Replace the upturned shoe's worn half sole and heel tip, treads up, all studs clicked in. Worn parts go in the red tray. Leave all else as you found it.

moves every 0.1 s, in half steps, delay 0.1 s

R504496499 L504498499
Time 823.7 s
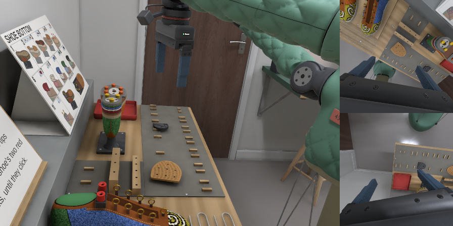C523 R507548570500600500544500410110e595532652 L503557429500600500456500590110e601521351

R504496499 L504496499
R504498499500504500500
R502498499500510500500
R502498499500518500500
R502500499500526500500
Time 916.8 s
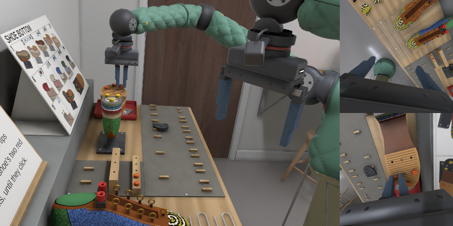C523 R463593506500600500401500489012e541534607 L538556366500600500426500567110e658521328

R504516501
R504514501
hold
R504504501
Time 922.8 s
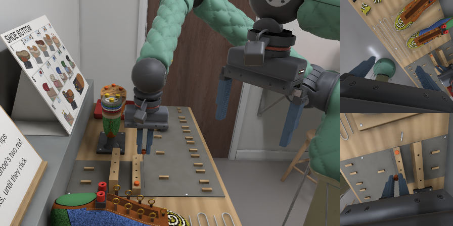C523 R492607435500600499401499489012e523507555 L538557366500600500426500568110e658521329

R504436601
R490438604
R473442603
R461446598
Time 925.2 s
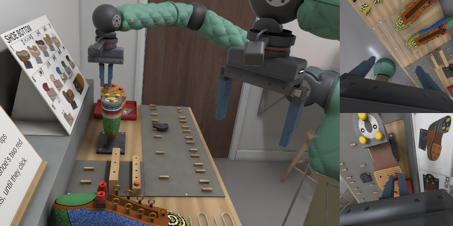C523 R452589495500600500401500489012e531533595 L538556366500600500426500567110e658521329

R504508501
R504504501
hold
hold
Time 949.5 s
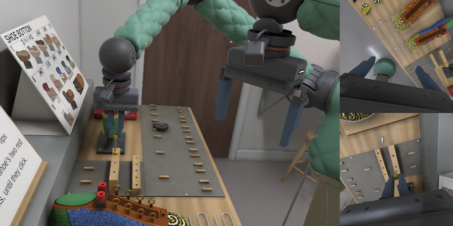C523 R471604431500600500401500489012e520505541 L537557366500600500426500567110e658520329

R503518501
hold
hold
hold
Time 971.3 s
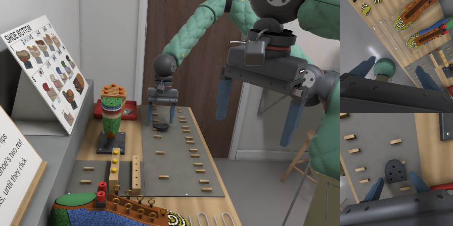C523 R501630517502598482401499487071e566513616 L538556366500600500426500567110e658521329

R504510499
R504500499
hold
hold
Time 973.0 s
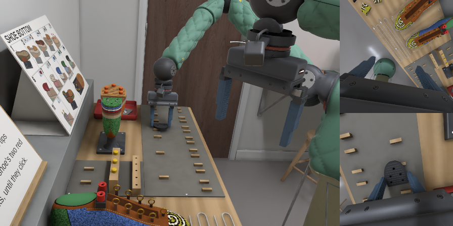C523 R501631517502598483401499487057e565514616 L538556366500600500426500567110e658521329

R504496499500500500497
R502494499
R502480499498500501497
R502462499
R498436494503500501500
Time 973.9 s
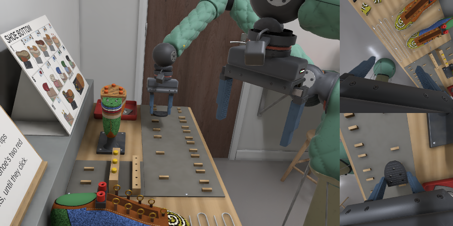C523 R498612513501599485401499488056e567510615 L538556366500600500426500567110e658521329

R458418446508500500500
R452422440507500502500
R451426436507500502500
R450432434507500502500e423504436
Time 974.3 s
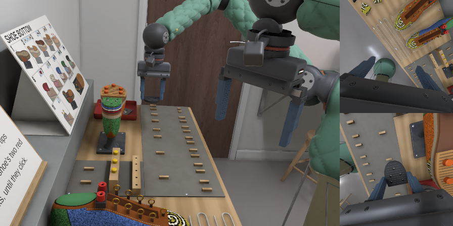C523 R488596501501600491401500488056e556511607 L537557366500600500426500567110e658521329

R450442434507502502500e425498429
R449448432506502500500e423506428
R448454433506500500500e427500422
R446464435504500501500e441482412
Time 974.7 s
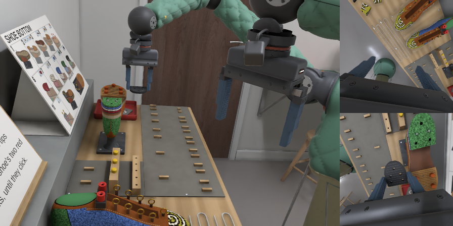C523 R477585487501600496401500489056e543510593 L538556366500600500426500567110e658521329

R445468431505500503500e448466399
R449482432505500503500e447480403
R458502440e445500419
R468524458
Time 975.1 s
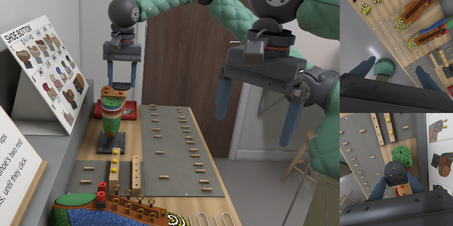C523 R465580473500600500401500489056e534505577 L538556366500600500426500568110e658521329

R483532478
R496528495
R504512501
hold
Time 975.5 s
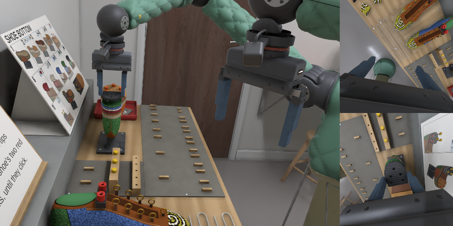C523 R461587469500600500401500489056e531507573 L537557366500600500426500568110e658520329

hold
hold
R502498499
R502500499
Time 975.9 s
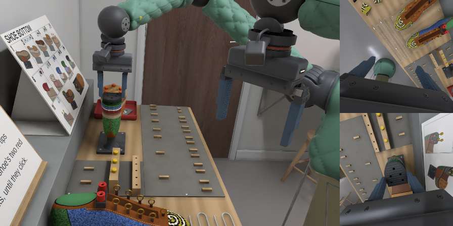C523 R462586468500600500401500488056e531507573 L538556366500600500426500567110e658521329

R504502501
R504504501
R504506501
R504506501
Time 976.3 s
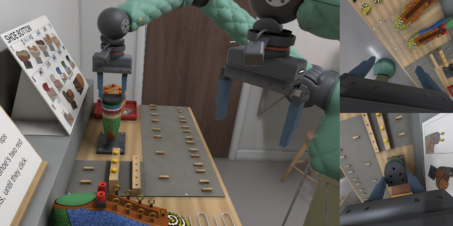C523 R462588468500600500401500488056e531507573 L538556366500600500426500567110e658521329

R503506501
hold
hold
hold
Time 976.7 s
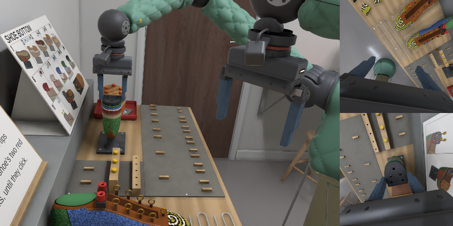C523 R462589468500600500401500488056e530508573 L538556366500600500426500567110e658521329

R503496501
hold
hold
hold
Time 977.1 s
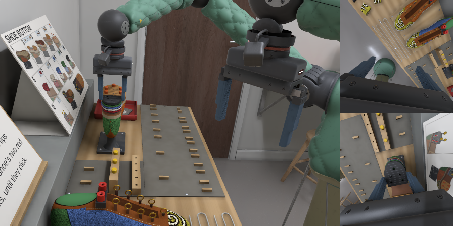C523 R462589468500600500401500488056e531508573 L538556366500600500426500567110e658521329

R504496501
hold
hold
hold
R504496501500500500512
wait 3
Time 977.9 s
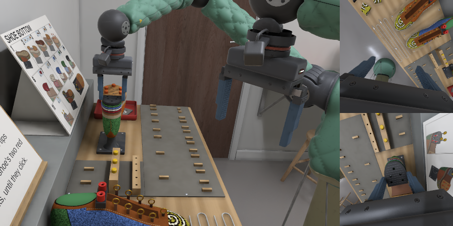C523 R462589468500600500401500488068e531507573 L538556366500600500426500567110e658521329

R503494501
R502482499
R503468495
R508450479
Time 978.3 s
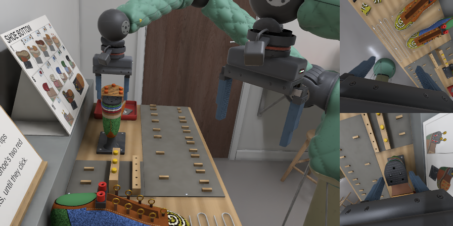C523 R462587468500600500401500488068e531507573 L538556366500600500426500567110e658521329

R516436457
R525446433
R527472420500500500460
R526514423500500500460
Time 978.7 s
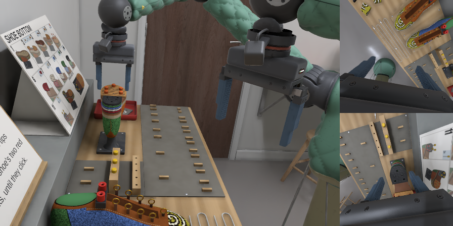C523 R465577458500600500401500488068e531499563 L538556366500600500426500567110e658521328

R522552430500500500460
R518582450500500500461
R515594466
R511602480
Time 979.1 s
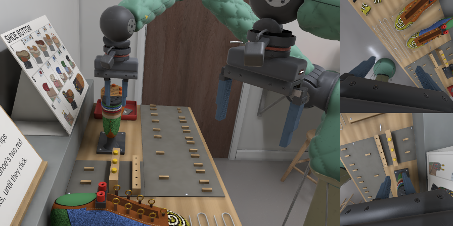C523 R469590445500600501401500488025e527499552 L537557366500600500426500568110e657520329

R509602489
R508600493
R505590496
R504572499
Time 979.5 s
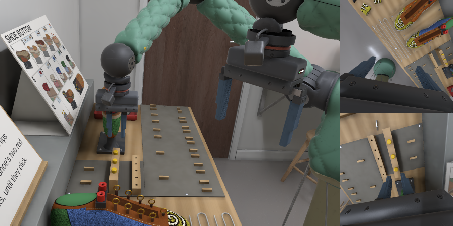C523 R470611442500600501401500488025e521505546 L538556366500600500426500567110e658520329

R503546501
R503520501
hold
hold
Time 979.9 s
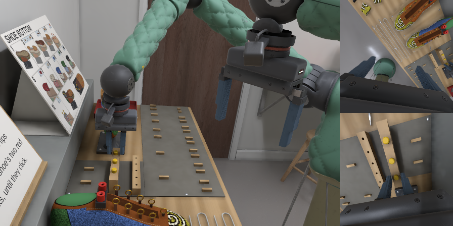C523 R470621442500600500401500488025e519507545 L538556366500600500426500567110e658520329

hold
hold
hold
R503496501500500500475
hold
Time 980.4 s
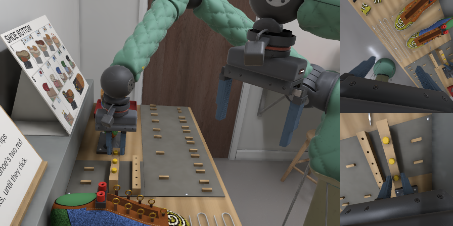C523 R470621442500600500401500488025e519507545 L538556366500600500426500567110e658520329

hold
hold
R504488499
R504472499
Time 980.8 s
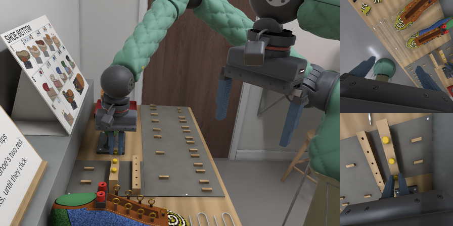C523 R470620442500600500401500488012e519507545 L538556366500600500426500567110e658520329

R503452501
R503436501
R505430503
R511436507
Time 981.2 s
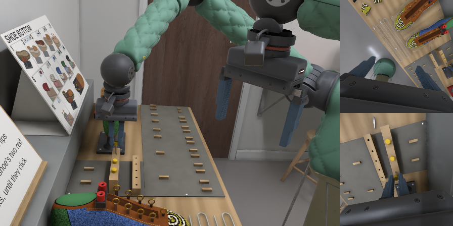C523 R470609442500600500401500488012e522504548 L538556366500600500426500567110e658520329

R521440519
R534432534
R538422549
R533414559
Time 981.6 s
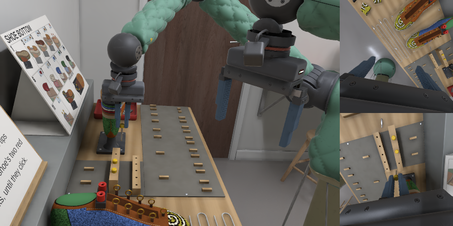C523 R475596448500600500401500488012e528500558 L537557366500600500426500568110e658520329

R520414565
R504416566
R483418566
R461424564
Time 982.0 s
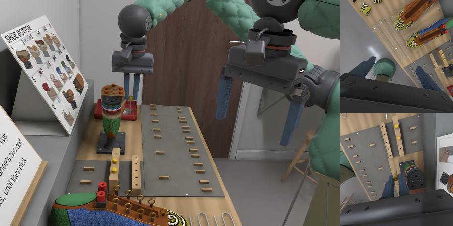C523 R476579462500600500401500488012e536500572 L538556366500600500426500567110e658521329

R453442557
R452464542
R464490526
R483510512
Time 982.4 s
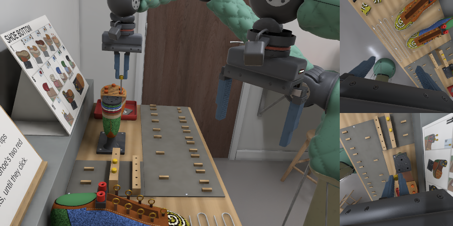C523 R466572471501600500401501488012e536502576 L538556366500600500426500567110e658521329

R497516505
R503508501
hold
hold
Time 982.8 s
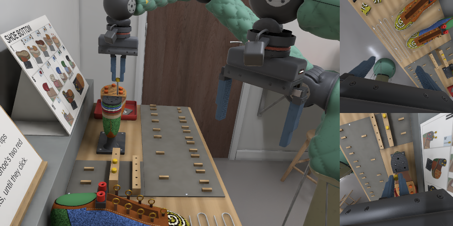C523 R465574471500600500401500488012e536503577 L538556366500600500426500568110e658521329

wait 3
R504496501
R506496500
hold
hold
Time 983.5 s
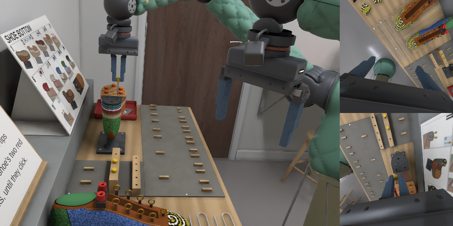C523 R466574471500600500401500488012e536503577 L538556366500600500426500567110e658521329

hold
R503498501
R503502501
R503506501
R504508501
R504508501
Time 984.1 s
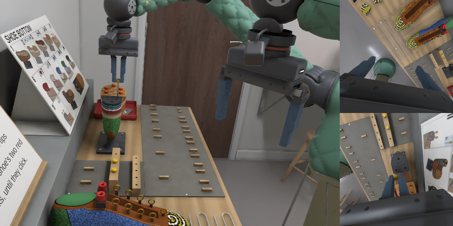C523 R466576471500600500401500488012e536503577 L538556366500600500426500567110e658521329

R503508501
R502506499
hold
hold
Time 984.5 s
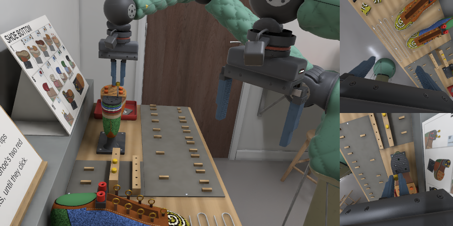C523 R466578471500600500401500488012e535504577 L538556366500600500426500567110e658521329

hold
hold
R504514501
R504532501
R503540501
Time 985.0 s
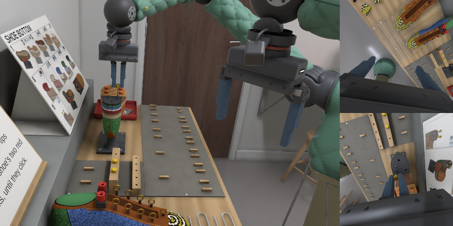C523 R466581471500600500401500488012e534505577 L538556366500600500426500567110e658521329

R503538501
R504528501
R504520501
R504512501
